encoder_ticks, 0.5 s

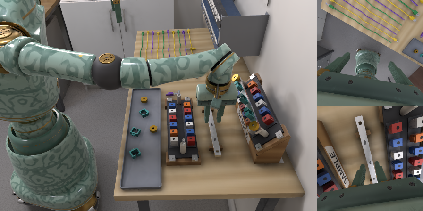R joints 100 38 -82 36 119 -110 -41, 658 -454 50, -1 0 -100, -96 27 1, 27. L joints 136 21 -99 101 -94 106 -136, 457 49 227, 0 0 -100, 0 -100 0, 110. Torso joints 204. Camera 360 -968 625, 18 72 -67, 96 -27 -4
3182,2483,1118,2458,3400,798,1577,27,3598,2283,922,3202,979,3250,504,110,204

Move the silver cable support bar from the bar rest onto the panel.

3178,2483,1118,2458,3394,807,1574,27,3598,2283,922,3201,979,3250,503,110,204
